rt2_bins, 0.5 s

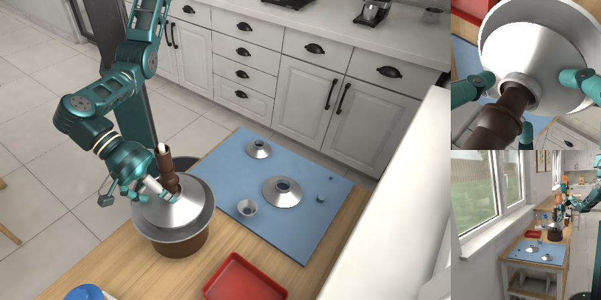R -26 -546 211, 45 -1 -89, -42 88 -23, 78, tips 0 -46 152, 43 25 152, -40 23 152. Base. Camera 29 -981 750, 16 69 -71, 98 -22 0

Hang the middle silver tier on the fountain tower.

0 128 128 137 128 128 128 125 128 128 128 127 128 128 128 128 128 128 128 128
